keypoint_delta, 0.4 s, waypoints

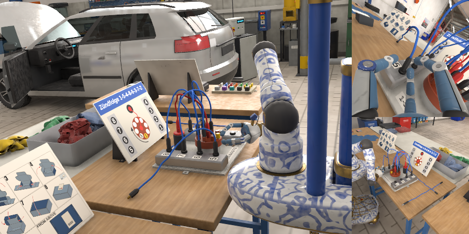R 149 557 1432, -95 5 -30, -30 5 95, 31, tips 0 -37 146, 18 7 147, -13 7 146. Base. Camera 1496, -3 30 95, 100 9 0

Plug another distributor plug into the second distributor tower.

R484387480566562433537601446t500502501i508507499m488507500 B500500500
